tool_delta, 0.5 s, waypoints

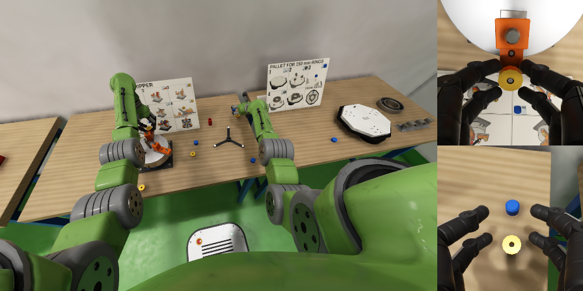R 127 656 734, -29 63 72, 93 0 37, 45, tips 18 -31 146, 18 31 146, -18 31 146, -18 -30 146. L -373 593 514, 1 100 0, -98 1 -22, 19, tips 18 17 147, 18 -18 147, -18 -17 146, -18 18 147. Base. Camera 727, 0 83 56, 100 0 0

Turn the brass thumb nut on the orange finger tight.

R500500500t500500500i500500500m500500500r500500500 L500499496500500441501t500500500i500500500m500500500r500500500 B500500500
